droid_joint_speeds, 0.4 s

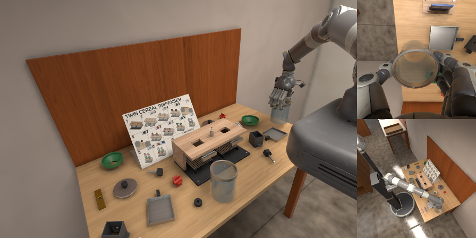R joints 56 78 20 46 -41 70 -149, 555 -545 165, 0 1 -100, 1 100 1, 98, tips 0 -63 175, 30 48 178, 0 58 178, -30 51 178. Torso joints 920. Base. Camera -7 524 678, 76 -44 -48, -53 -84 -8

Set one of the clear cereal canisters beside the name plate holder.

[-0.03, 0.17, -0.01, -0.21, 0.00, 0.03, -0.05, 0.45, 0.000, 0.000, 0.000, 0.000, 0.000, 0.000, 0.000, 0.000, 0.000, 0.000, 0.000, 0.000, 0.000, 0.000, 0.000, 0.000]
